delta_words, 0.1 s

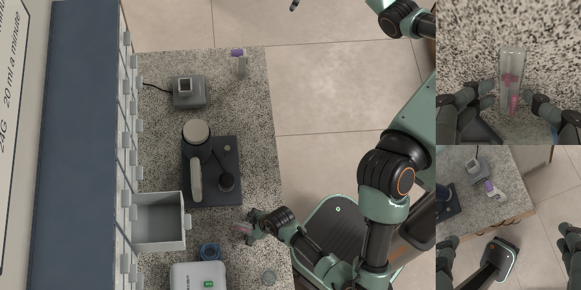R 251 1335 1168, -39 90 -20, 23 31 92, 126, tips 0 -75 146, 12 74 147, -12 74 147. L 91 1642 462, -33 93 18, -30 8 -95, 37, tips 0 27 145, 12 -27 146, -12 -26 146. Camera 2542, -1 91 42, 100 1 0

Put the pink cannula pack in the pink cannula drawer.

R left 1 tipaway 0 L down 1 close 8t500494500i500506500m500505500
